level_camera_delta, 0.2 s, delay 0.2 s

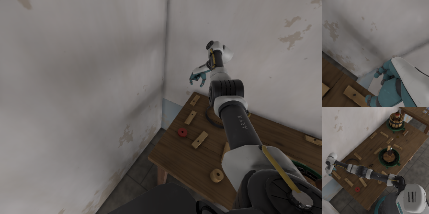R 242 463 651, 8 100 -4, -87 9 48, 28, tips 15 17 125, 15 77 126, 6 43 74, -10 40 66, -21 39 60. Base. Head -26 43. Camera 632, 2 72 69, 100 -2 0

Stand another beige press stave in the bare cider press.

R525566521525499496501t500500500i500500500m500500500r500500500l500500500 B500500500 E500500
